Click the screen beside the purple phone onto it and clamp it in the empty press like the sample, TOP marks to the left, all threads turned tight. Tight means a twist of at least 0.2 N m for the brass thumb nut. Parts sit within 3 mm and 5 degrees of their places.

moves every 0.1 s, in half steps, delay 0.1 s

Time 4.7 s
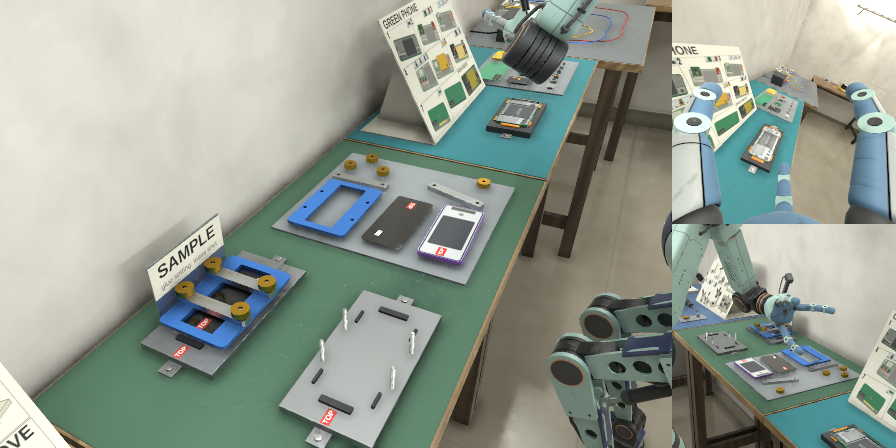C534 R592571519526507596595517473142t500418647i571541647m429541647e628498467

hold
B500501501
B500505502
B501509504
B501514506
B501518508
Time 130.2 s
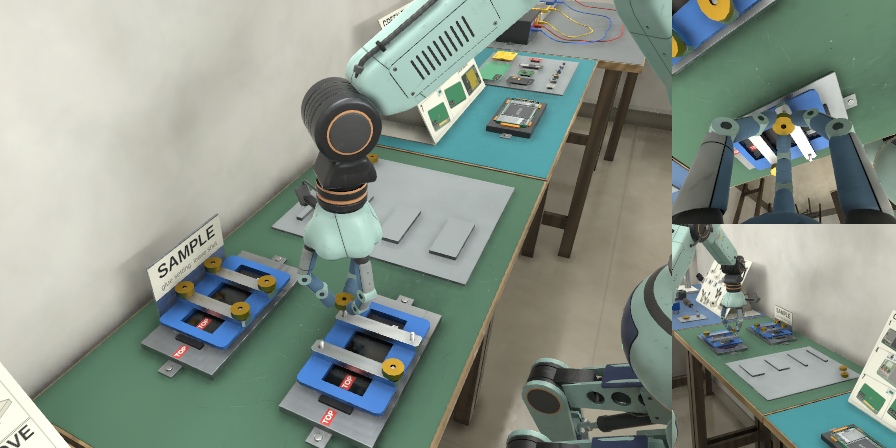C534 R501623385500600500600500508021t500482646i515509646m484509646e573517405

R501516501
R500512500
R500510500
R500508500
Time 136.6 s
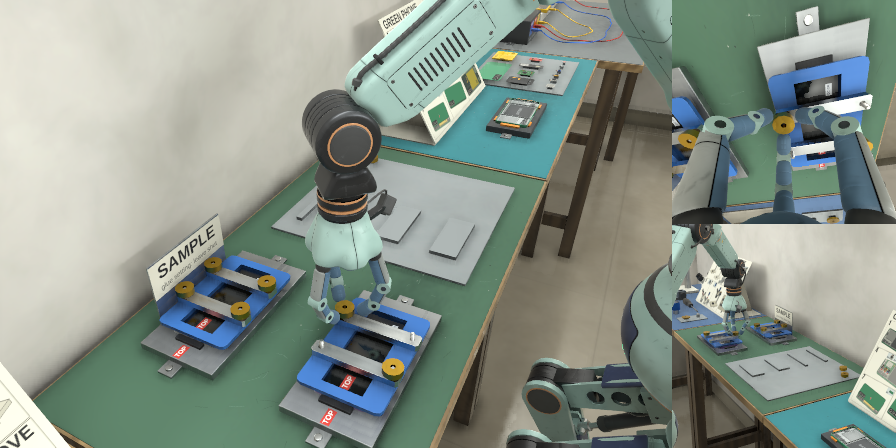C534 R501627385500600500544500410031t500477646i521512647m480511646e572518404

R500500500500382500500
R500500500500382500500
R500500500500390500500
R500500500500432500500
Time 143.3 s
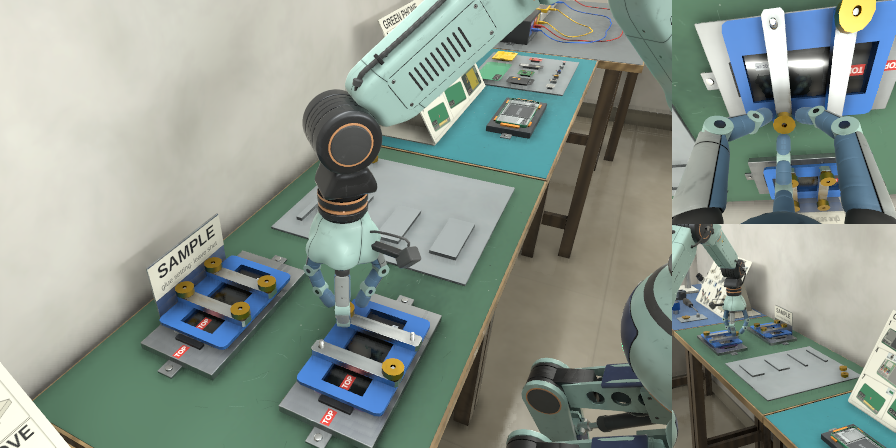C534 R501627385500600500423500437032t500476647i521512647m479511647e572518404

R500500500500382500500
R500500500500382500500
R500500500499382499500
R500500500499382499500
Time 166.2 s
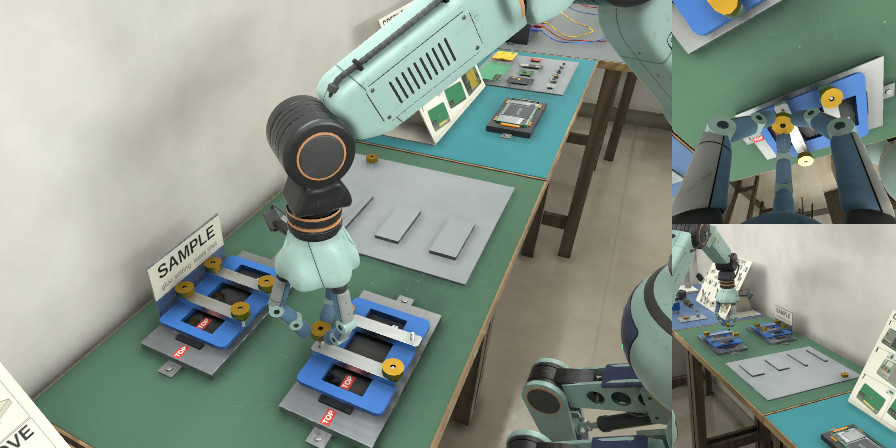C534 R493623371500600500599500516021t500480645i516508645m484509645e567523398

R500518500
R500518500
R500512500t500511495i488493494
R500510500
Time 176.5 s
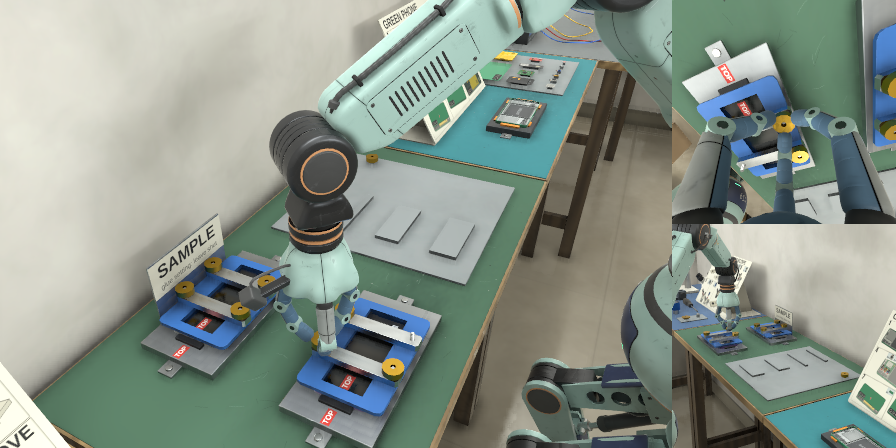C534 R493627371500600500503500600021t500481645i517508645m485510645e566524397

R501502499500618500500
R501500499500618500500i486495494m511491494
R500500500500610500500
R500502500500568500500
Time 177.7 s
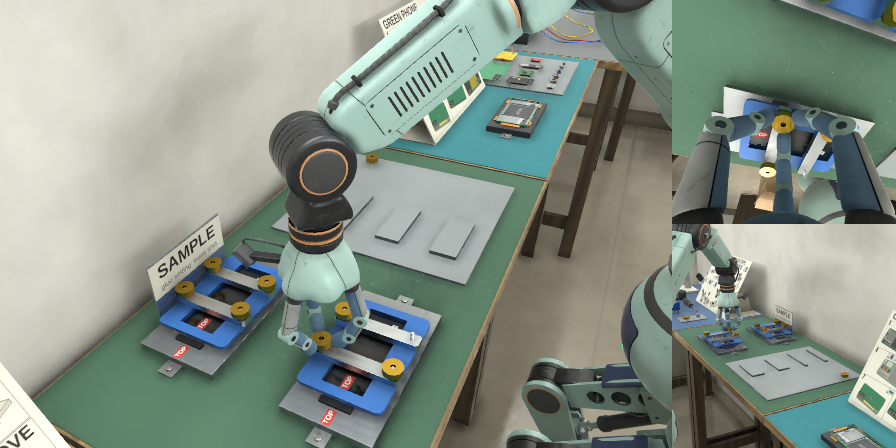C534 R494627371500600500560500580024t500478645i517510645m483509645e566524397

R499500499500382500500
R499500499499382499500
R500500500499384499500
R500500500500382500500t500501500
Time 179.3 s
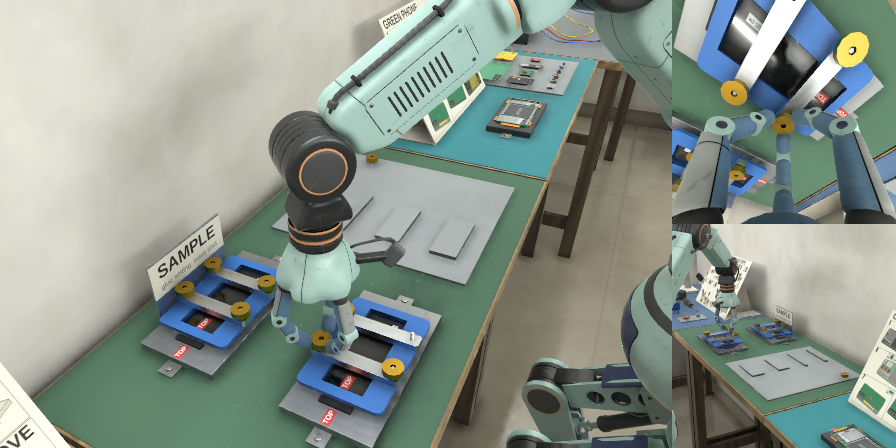C534 R493627371500600500476500403024t500479645i517508645m482509645e566524397

R501500501500380500500t500501499
R500500500500380500500m505500498
R500500500500382500500
R500500500500382500500i498498500
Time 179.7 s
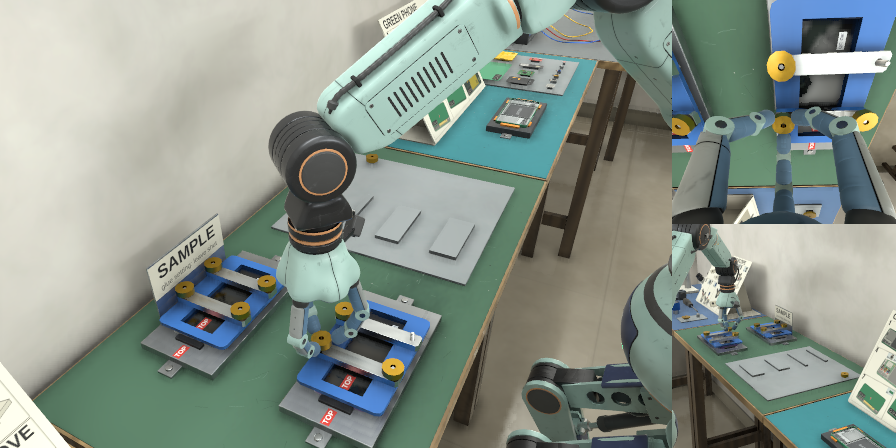C534 R493627371500600500568500427024t500479645i517508645m483510645e566524397

R501500501500380500500t500502500i498499500m505500499
R501500501500382500500
R500500500500388500500
R500500500500430500500m505500498
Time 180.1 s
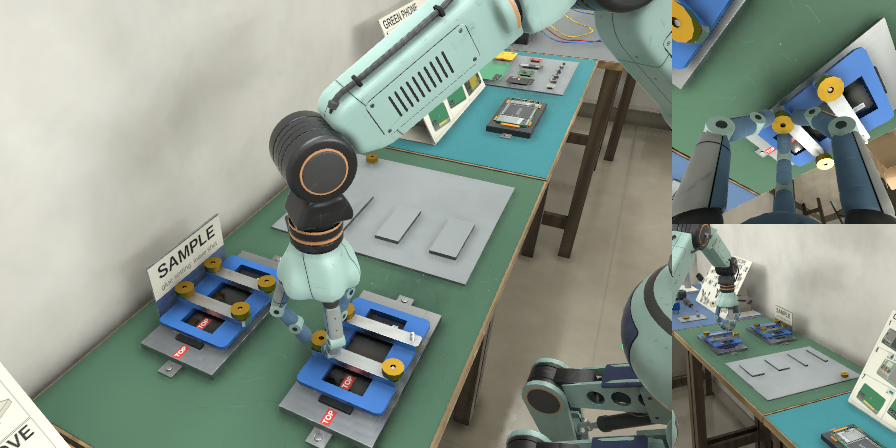C534 R493627371500600500600500506023t500479645i518508645m484510645e566524397

R500502500500476500500
Rt500503499
Ri498500499
Rt500500501i498501500m501499500
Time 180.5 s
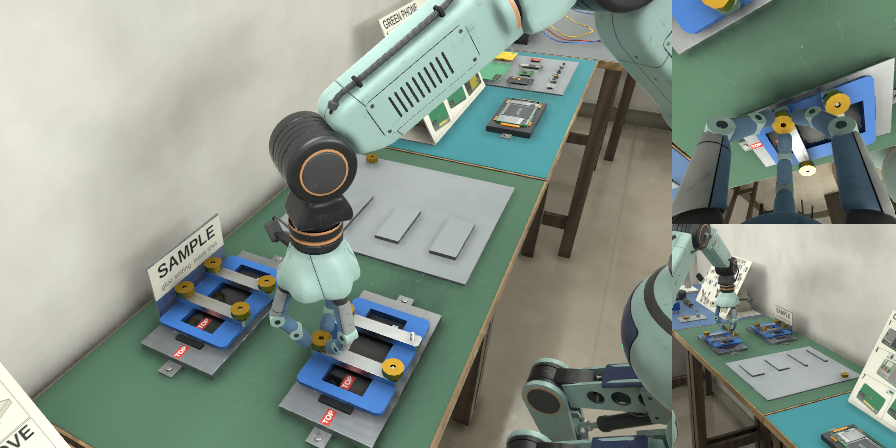C534 R493627371500600500599500516023t500480645i518509645m484510645e566524397

Rt500504499i492498497m506496498
R500502500500502500500t500509497i487494494m511493495
R500502500500504500500t500511495i485492493m514492493
R500502500500504500500
R500502500500510500500i487493493
R500502500500524500500
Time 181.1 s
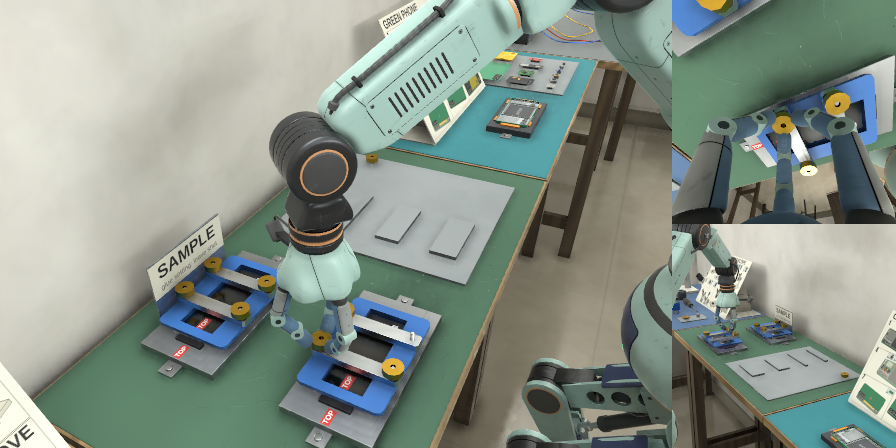C534 R493627371500600500599500513021t500481645i516508645m485509645e566524397

R500502500500562500500
R500502500500598500500
R500502500500614500500
R500500500500618500500
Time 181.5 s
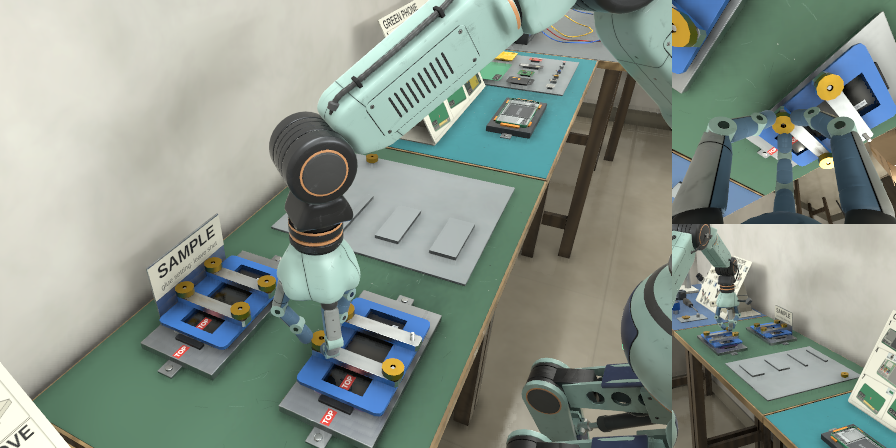C534 R493627371500600500595500470021t500481645i516507645m485510645e566525397

R501500501500618500500
R501502501500620500500
R501502501500618500500
R501500501500618500500
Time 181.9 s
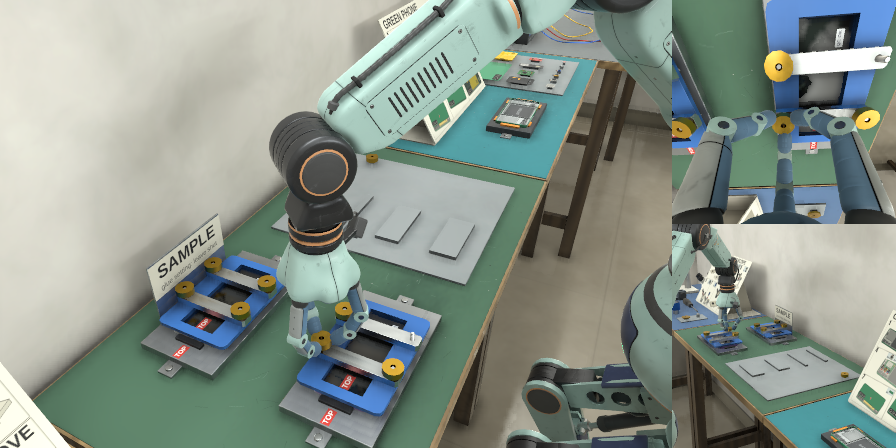C534 R493627371500600500538500407021t500481645i516508645m485510645e566524397

R501500501500618500500
R501502501500618500500
R503500500500620500500
R503500500499618499500
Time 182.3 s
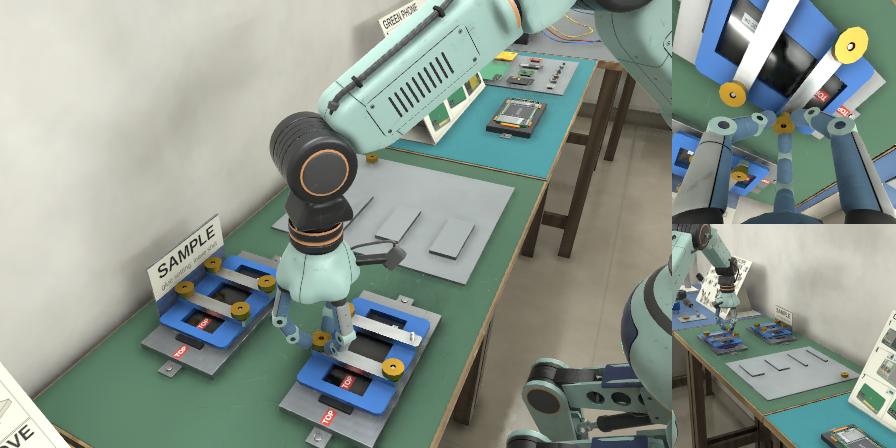C534 R493627371499600500451499413021t500481645i516508645m485510645e566524397

R503500500499620499500
R503500500501620499500
R503500500501618499500
R501500499500618500500
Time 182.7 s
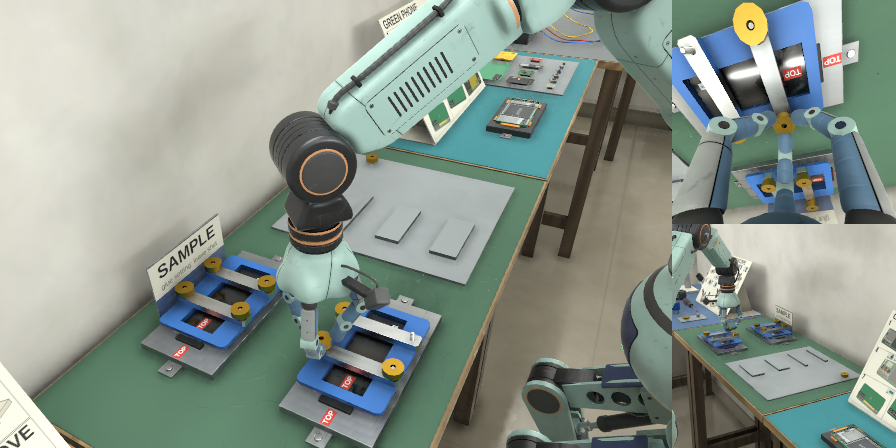C534 R493627371500600500402500482021t500482645i517508645m485511645e566524397

R501500499500618500500
R501500499500620500500
R501500499500620500500
R501500499500620500500
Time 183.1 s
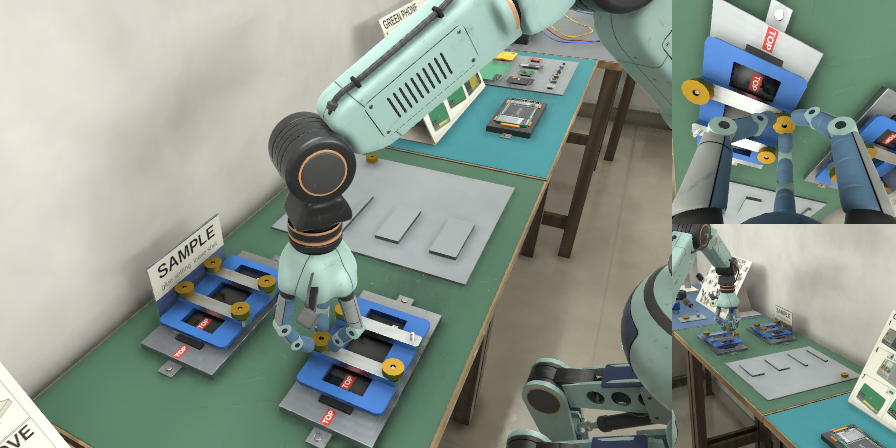C534 R493627371500600500432500574021t500482645i517508645m485511645e566525397

R501500499500618500500
R501500499501618501500
R501500499501618501500
R500500500500618500500
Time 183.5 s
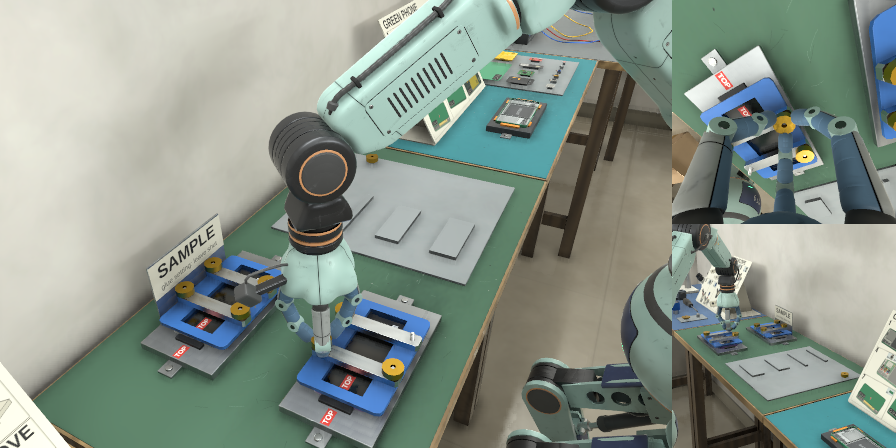C534 R493627371500600500504500600021t500481645i517508645m486511645e566525397

R500500500500618500500
R500500500500610500500
R500500500500568500500
R500500500500526500500t500509496i485495493m512490493
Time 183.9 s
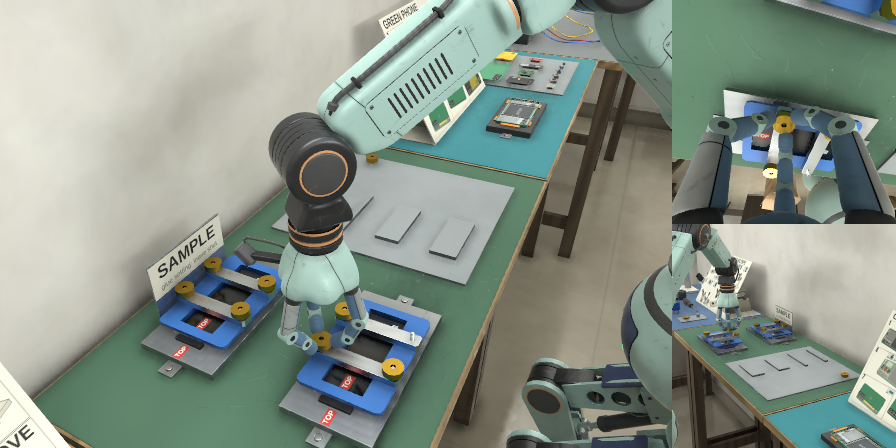C534 R493627371500600500582500557021t500481645i517507645m486510645e566525397

hold
hold
R500500500500488500500t500507497i489495495m509493495
R500500500500472500500t500502499i496498499m503498499
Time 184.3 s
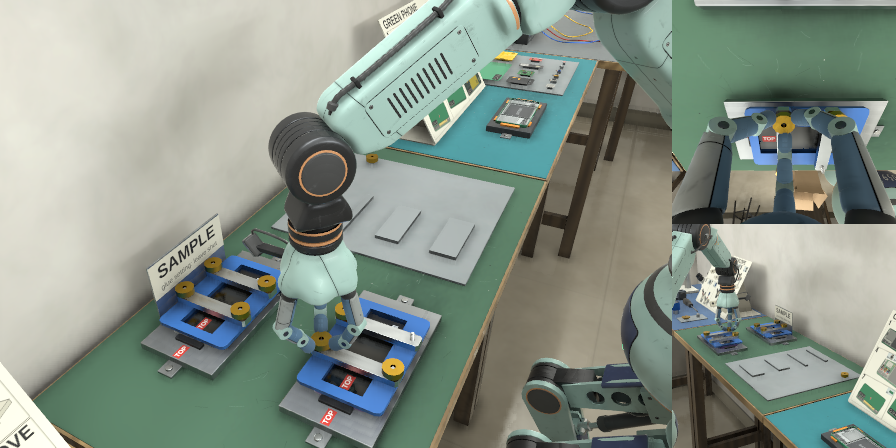C534 R493627371500600500585500553021t500481645i517508645m485510645e566525397

R500500500500438500500t500499500i501500500m499501500
R500500500500406500500t500498500i502500500
R500500500500392500500t500499500
R500500500500390500500
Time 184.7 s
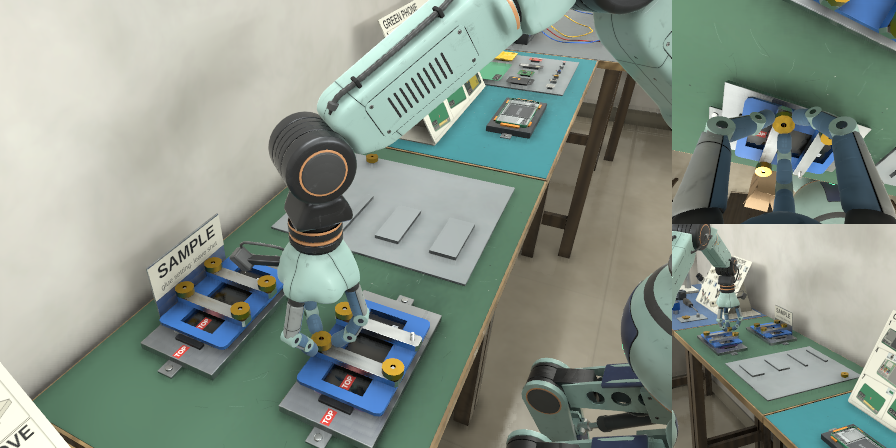C534 R493627371500600500554500584025t500479646i518509646m483510645e566525397

R500500500500390500500
R500500500499392499500t500501500
R500500500499390499500m500501500
R500500500500392500500
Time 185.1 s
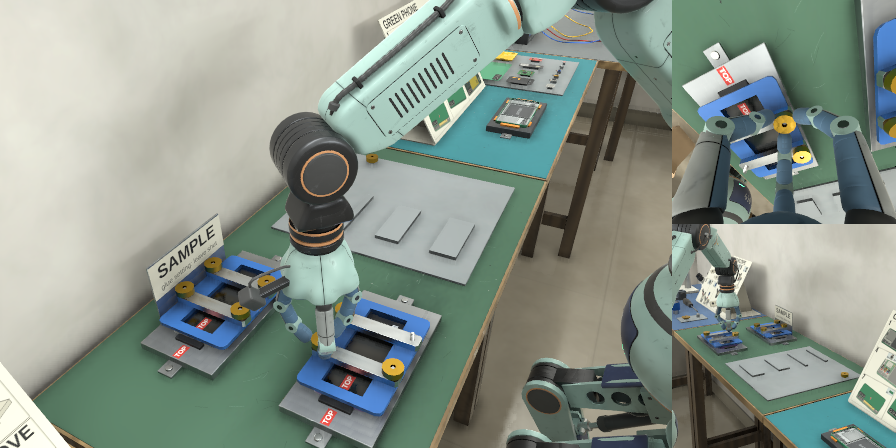C534 R494627371500600500475500597026t500479646i520509646m483511645e566525397

R500500500500390500500m501501500
R500500500500390500500i499499499
R500500500499390499500m501500500
R500500500499390499500
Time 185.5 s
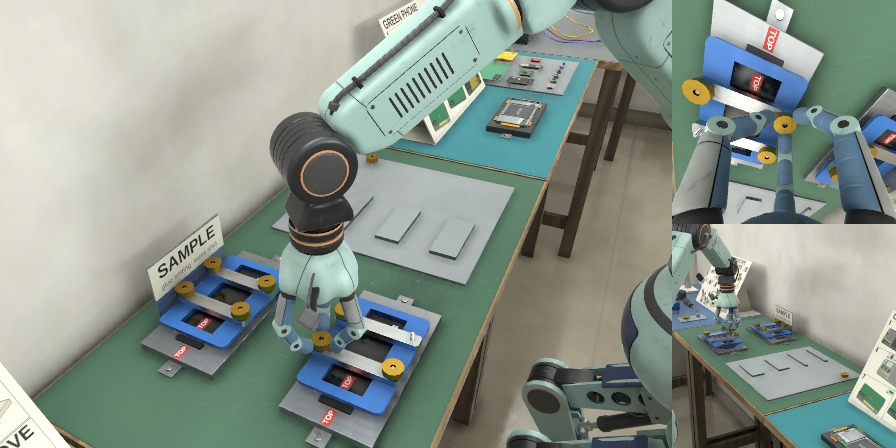C534 R493627371500600500412499547026t500479646i520509646m483512646e566524397

R500500500500388500500i499500499m501499499
R500500500500390500500
R501500499500392500500
R500500500500390500500i499499500m502499499
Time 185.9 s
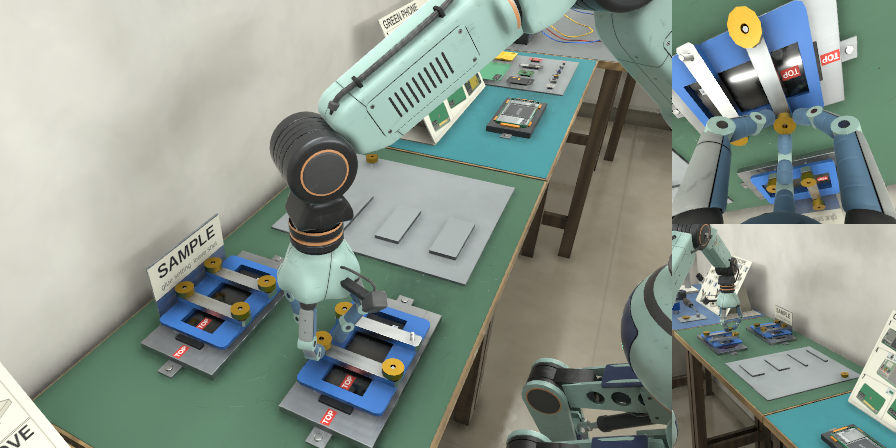C534 R493627371500600500409500458025t500479646i519509645m483511645e566524397

R500500500500390500500
R500500500499388499500i500500501
R501500499499390499500m503500499
R501500499500392500500m504500499
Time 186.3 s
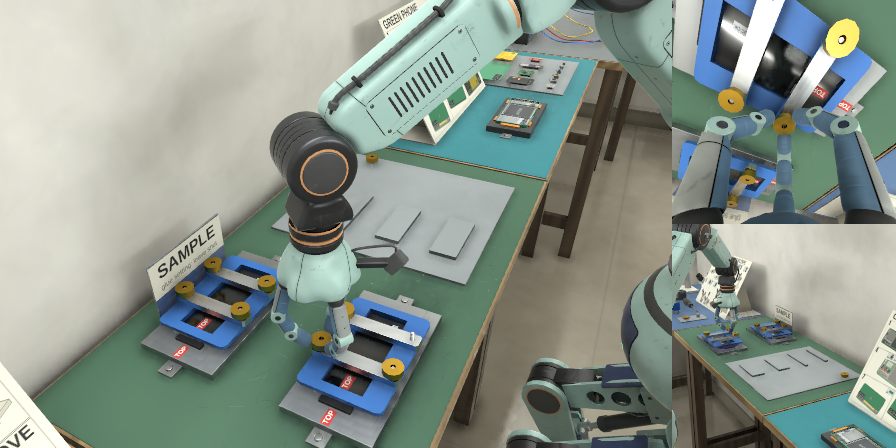C534 R493627371500600500461500408025t500479646i519509645m482511645e566524397

R501500499500392500500
R500500500500392500500
R500500500500388500500m504499499
R500500500500390500500
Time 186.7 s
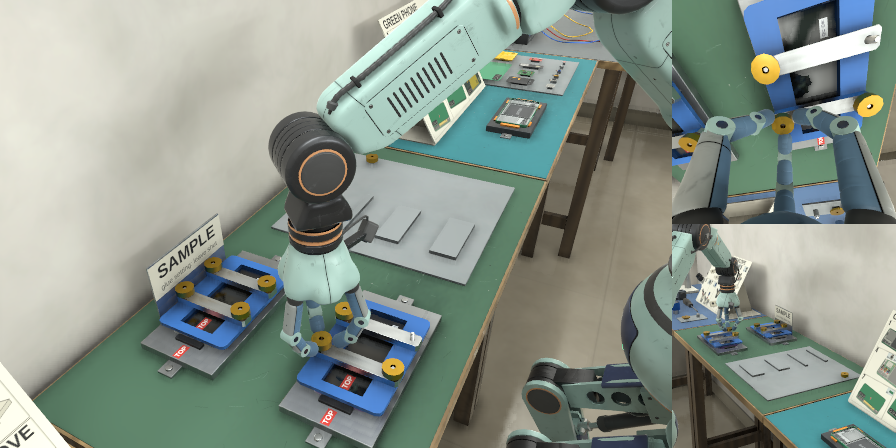C534 R493627371500600500540500408025t500479646i519509645m483511645e566525397

R500500500500392500500t500501499
R501500501500390500500
R501500501500390500500
R500500500500398500500
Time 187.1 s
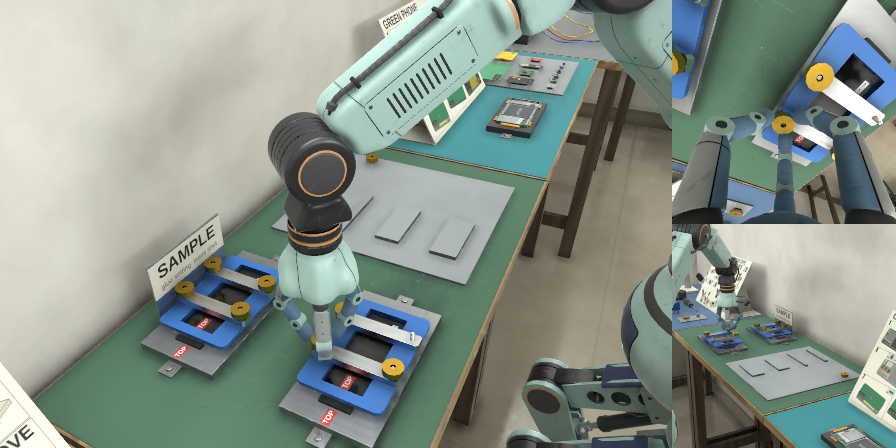C534 R493627371500600500595500468025t500479645i519509646m484511645e566525397

R500500500500436500500
R500500500500476500500
hold
hold
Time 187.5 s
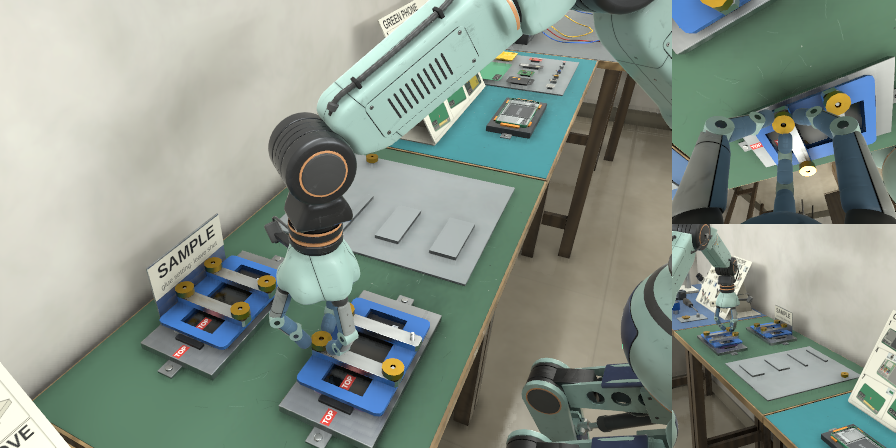C534 R493627371500600500599500516025t500479645i519509646m485511645e566525397

Rt500497501i497500501m498500501
R501502501500502500500m497500501
Ri500501500
R500500500500504500500t500504499i495498497m504496498
R499500499500512500500t500510497i489494494m511493495
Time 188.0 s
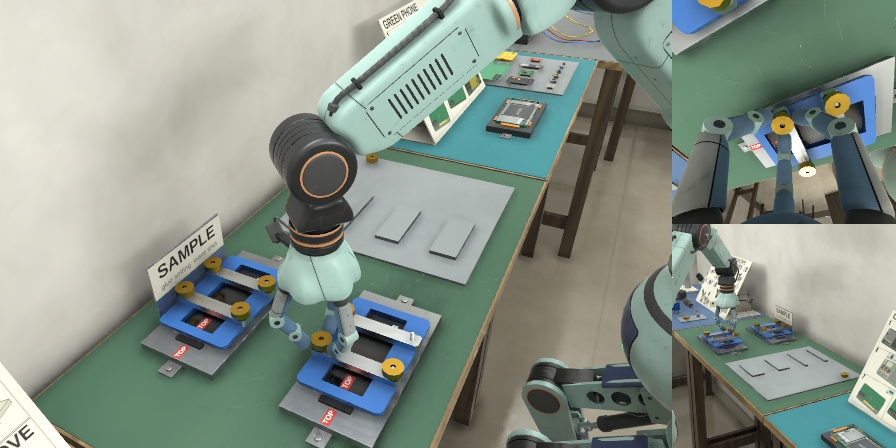C534 R494628371500600500599500515027t500476646i517510646m482511646e566525397

R499500499500524500500t500513495i485492492m515491492
R500500500500560500500t500507498i491495496m509494496
R500500500500598500500
R500500500500614500500t500507497i490494495m508493496
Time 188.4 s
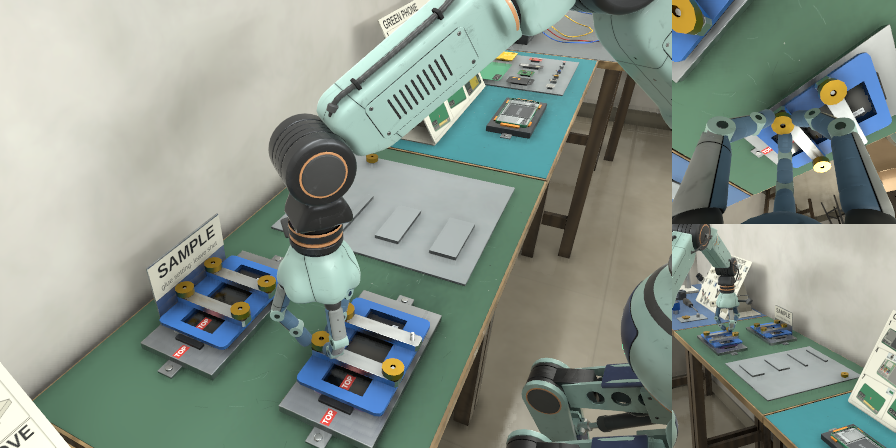C534 R494628371500600500598500482022t500479646i516509645m485510645e566525397

R499500501500618500500t500509496i489494494m510492494
R499500501500620500500t500510495i487493493m511491493
R500500500501618501500i486493493m512490493
R501500501501620501500
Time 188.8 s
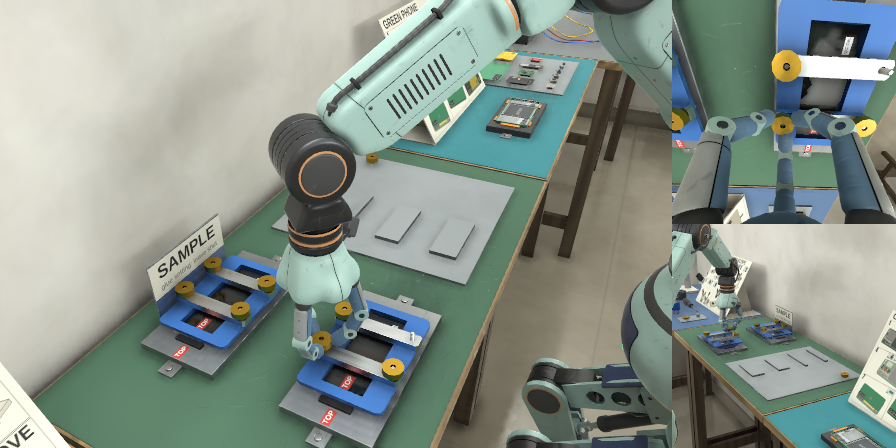C534 R493628371500600500538500408021t500480645i515509645m485510645e566525397

R501498501500620500500i487493493
R500498503499618499500
R500500503500618500500
R501498501501618499500
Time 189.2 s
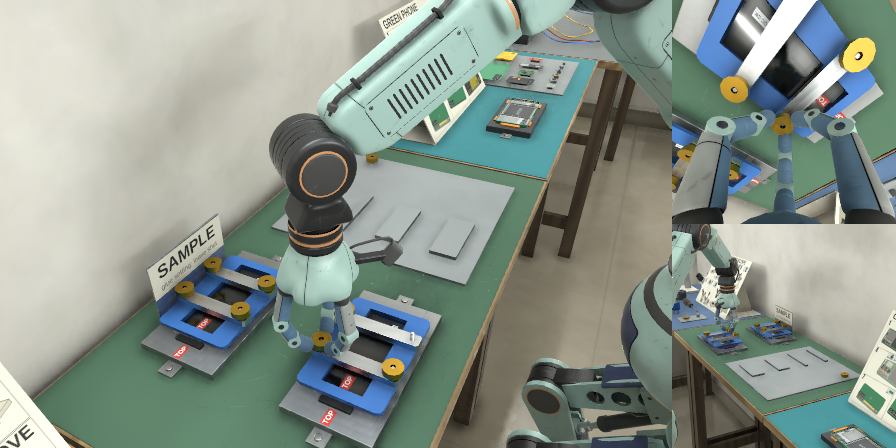C534 R493628371499600500452499412021t500480645i515509645m485510645e566525397

R503498503501618499500
R503500503500618500500m513489492
R504498502500620500500
R504498502500618500500
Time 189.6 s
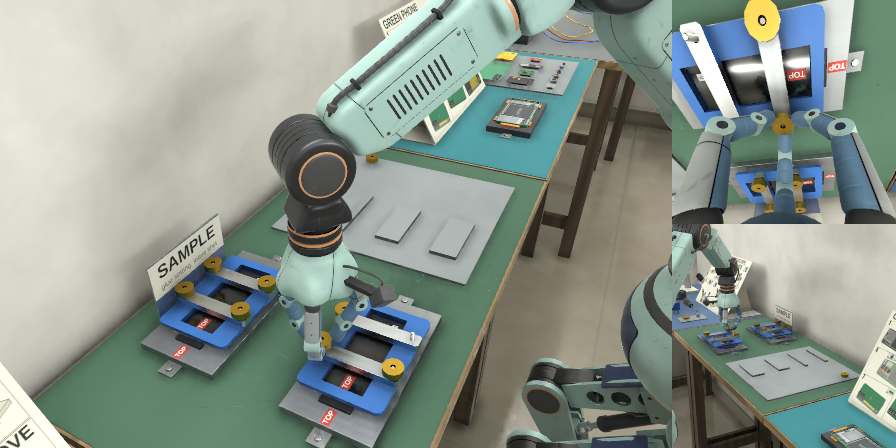C534 R493628371500600500402500482021t500480645i515510645m485511645e566525397

R503500500500618500500
R503498500500620500500
R503498500500618500500
R504498499500616500500
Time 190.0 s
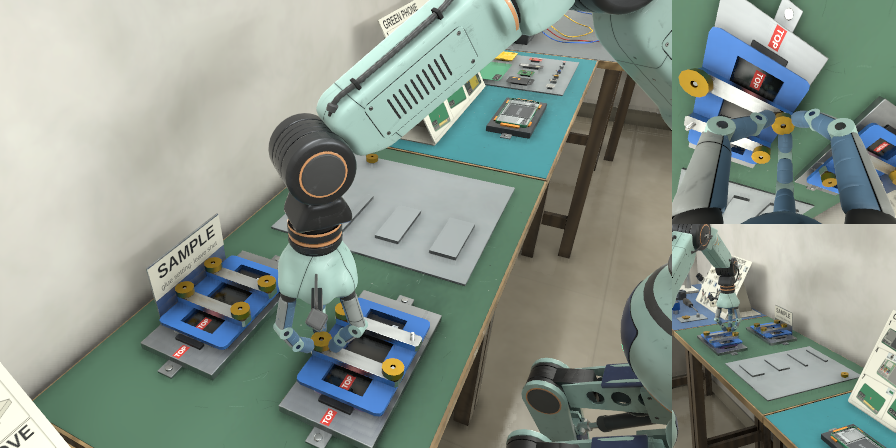C534 R493628371499600500417500556021t500480645i515510645m485510645e566525397

R504498499500618500500
R504498499500618500500
R503498497500618500500i487492493m512488492
R501498499500620500500
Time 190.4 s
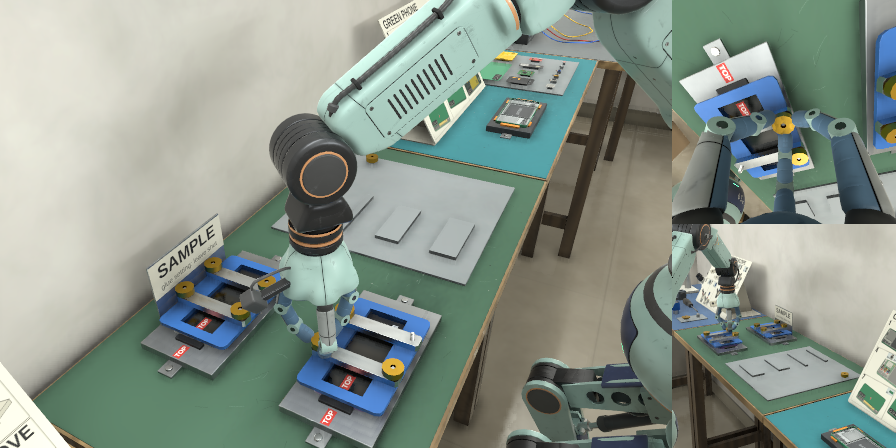C534 R493628371500600500491500600021t500480645i516510645m486510645e566525397

R501498499500618500500
R500498497500618500500
R500498497500610500500
R500498497500570500500
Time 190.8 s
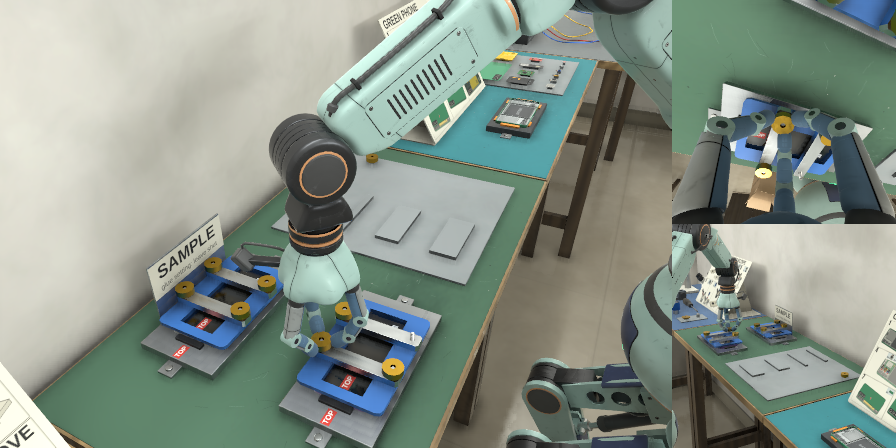C534 R494628371500600500571500570021t500480645i516509645m485509645e566525397

hold
R499498499500504500500
hold
hold
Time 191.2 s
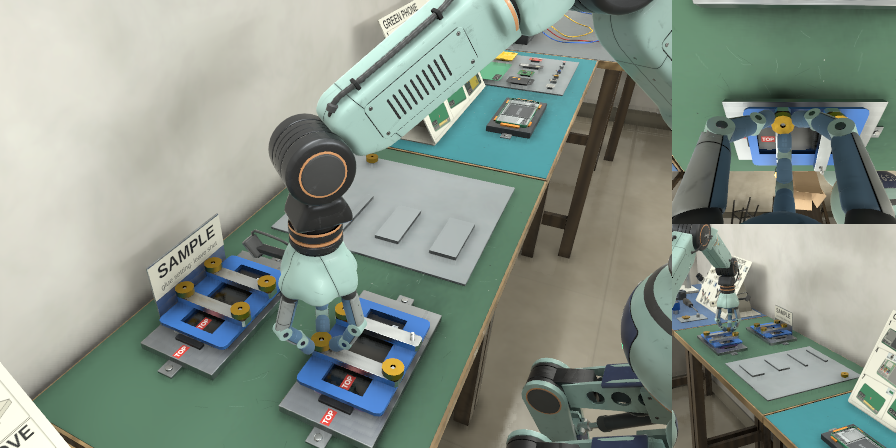C534 R494628371500600500585500553021t500480645i515509645m485509645e566525397

Rt500507497i490494495m509492495
R499496499t500502499i497498498m503497498
Rt500499500i501501500m499500500
R500492500t500498500i502501500m498501500
R501480501
R502470509500496503500
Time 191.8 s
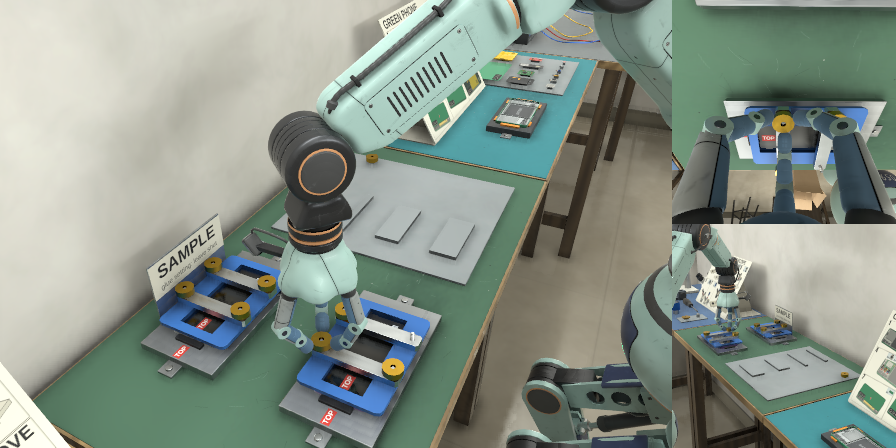C534 R494627371500600500584500554026t500478645i517511646m483511646e566525397

R507474537501484510500i502501500m497501500
R514484569503474516500t500499501i503501501m496502501
R520488593505466520500i503501501
R520490603506462524500t500499501i502501501
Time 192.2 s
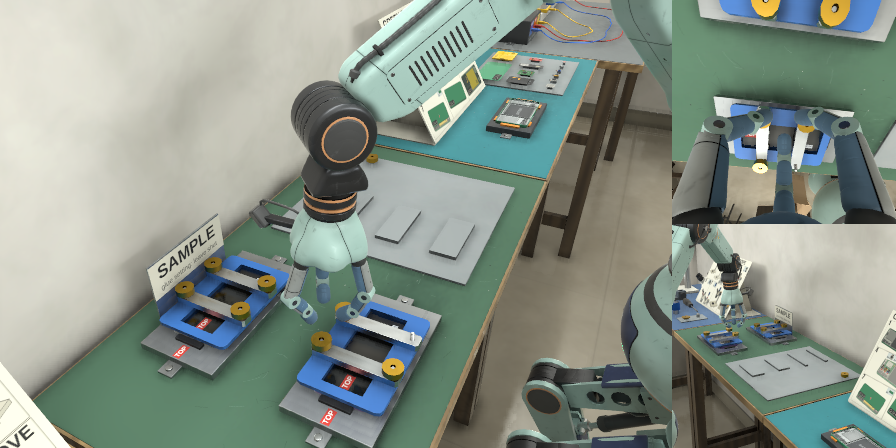C534 R496621385489599501573507568031t500476646i520511646m480512646e575516404

R520490606509460524500t500499500m498500500
R522492607510460523500t500499500i501501500m499500500
R520494609513462520500
R519494607515464516500
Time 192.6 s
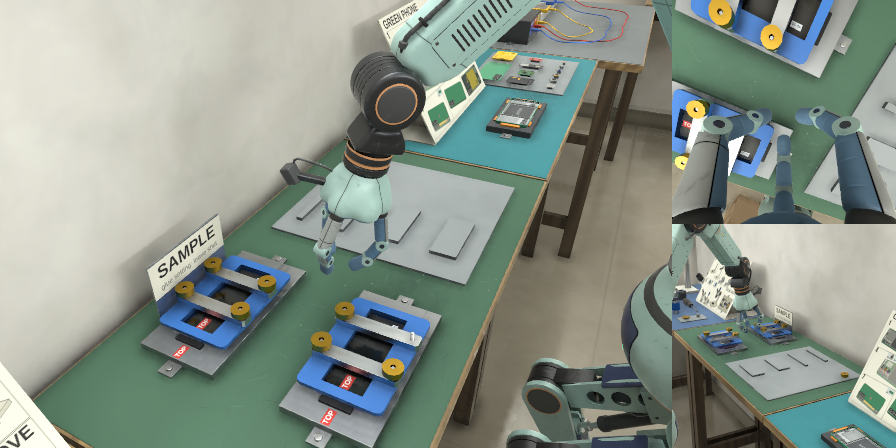C534 R499620405473596501551513585033t500475646i521512646m479512646e585509412

R520496606517464509500
R519500607520466504500
R517502608521466497500
R518502606522466494500
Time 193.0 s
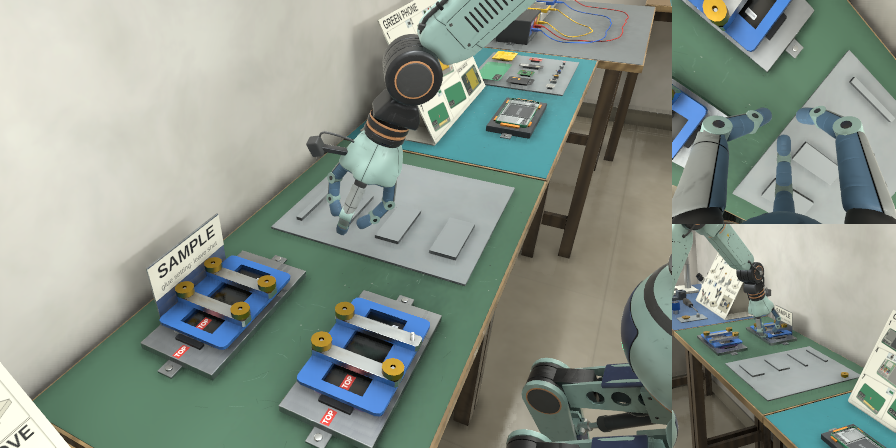C534 R503619432466594506523502597033t500475646i521513646m479512646e592506420

R518500606520466495500
R517500608520466495500
R517502608522468494500
R518504606520468492500
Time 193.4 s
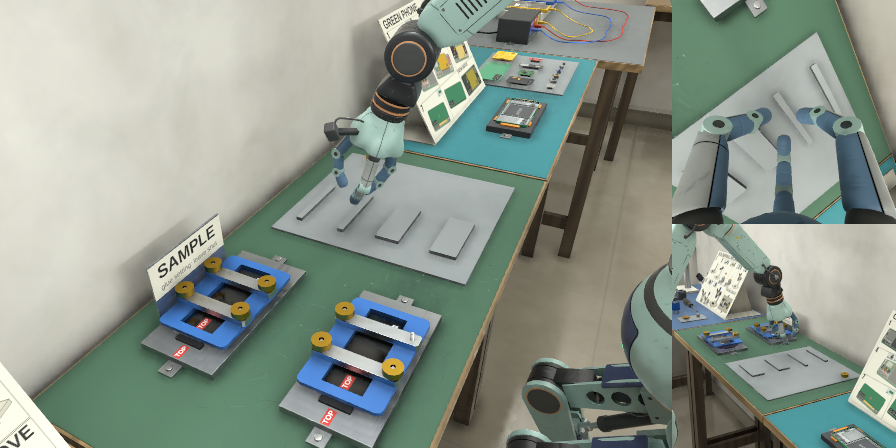C534 R507619453468594511501489599033t500475646i521513646m479512646e592506424

R518504606516466488500
R517508608512464484500
R516514610507462480500
R515518605503460476500
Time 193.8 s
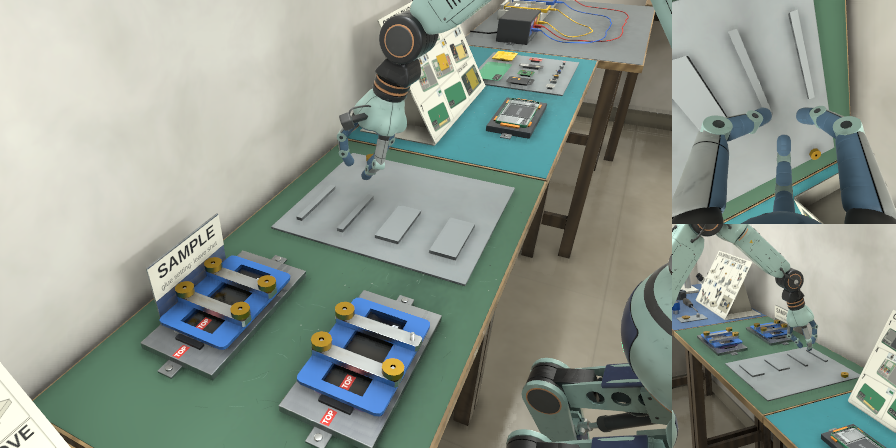C534 R511621479475596512470481593033t500475646i521513646m479512646e588512434

R516520607500458473500
R513520604497460476500
R514518596494464478500
R511516584495466480500
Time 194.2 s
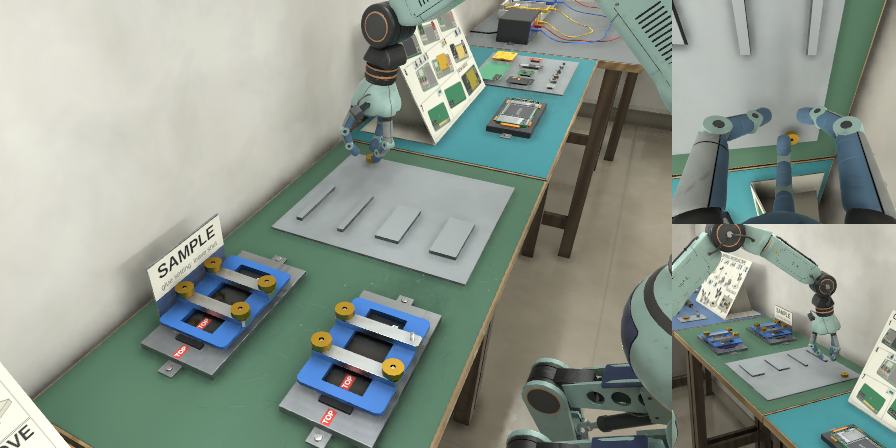C534 R514625499489599505444489582033t500475646i521513646m479512646e582521445

R509514570497472484500
R507514553496480487500
R504516531497488494500
R499518511
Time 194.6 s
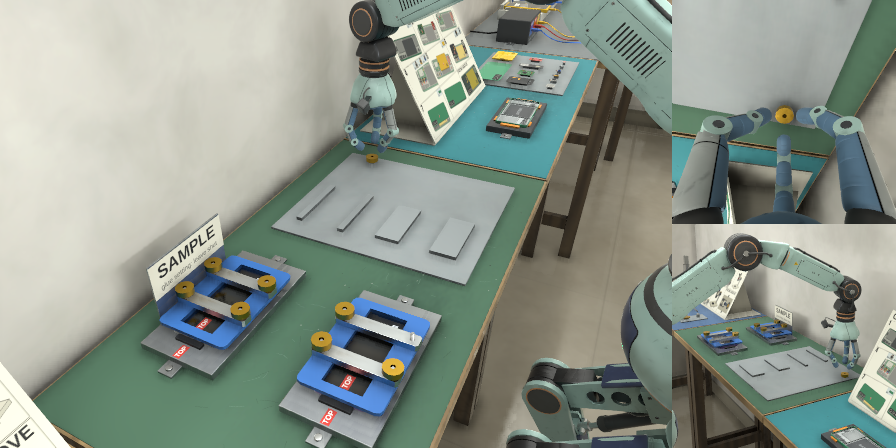C534 R516628513499600500429500570033t500475646i521513646m479512646e576534456

R500512503501500499500
hold
R499500499500500500500
hold
hold
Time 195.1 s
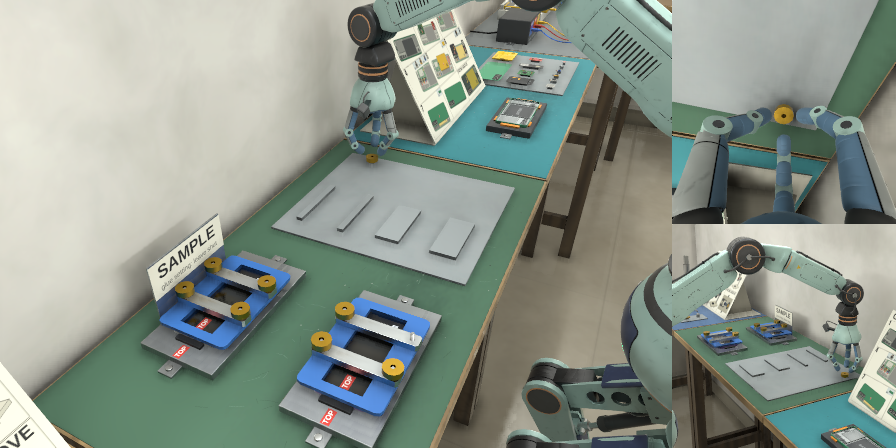C534 R516630513500600500428500570033t500475646i521513646m479512646e575536458

R500500500
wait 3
R500512500
R500524500
R500528500
R500520500
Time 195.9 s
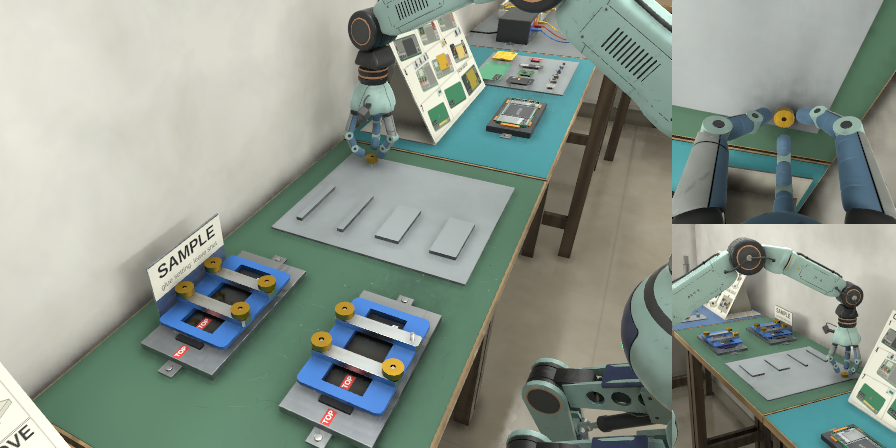C534 R516633513500600500428500570033t500475646i521513646m479512646e575537458

R500510500
R500504500
hold
hold
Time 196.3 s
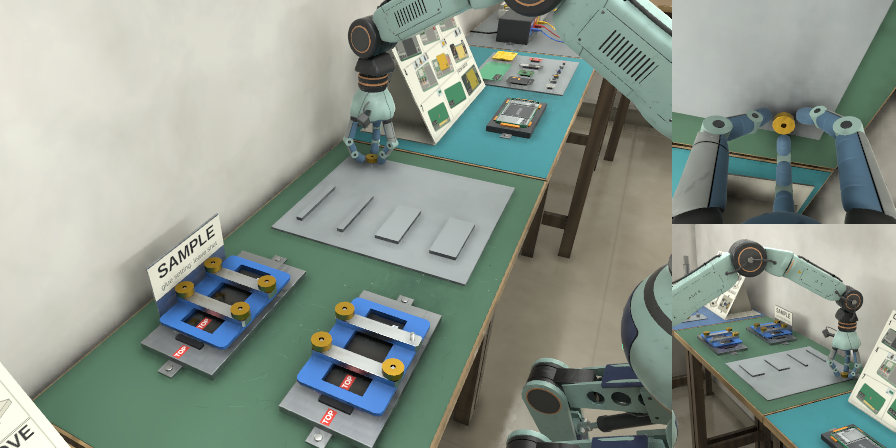C534 R516636513500600500428500570033t500475646i521513646m479512646e574538458

Rt500505500i496497500m504498500
Rt500501500i499499500m501499500
Rt500505498i493496497m507496497
Rt500504500i496498500m504498500
Rt500503501
